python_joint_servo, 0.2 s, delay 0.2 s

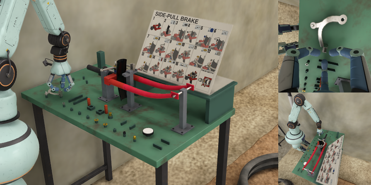R joints -5 21 125 6 27 28, 357 49 42, -4 6 -100, 87 -49 -6, 26, tips 0 -21 132, 18 11 132, -19 11 132. Torso joints 245. Base. Camera -912 -1121 826, 78 46 -43, 50 -87 -3
arm.servo_j([-0.086, 0.371, 2.180, 0.111, 0.465, 0.497])
arm.gripper.move(0.026)
arm.move_thumb(0.000, -0.021, 0.132)
arm.move_index(0.018, 0.011, 0.132)
arm.move_middle(-0.019, 0.011, 0.132)
torso.move(0.245)
base.move(0.000, 0.000, 0.000)

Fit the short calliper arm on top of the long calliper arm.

arm.servo_j([-0.088, 0.416, 2.186, 0.123, 0.415, 0.486])
arm.gripper.move(0.027)
arm.move_thumb(0.000, -0.020, 0.132)
arm.move_index(0.019, 0.011, 0.132)
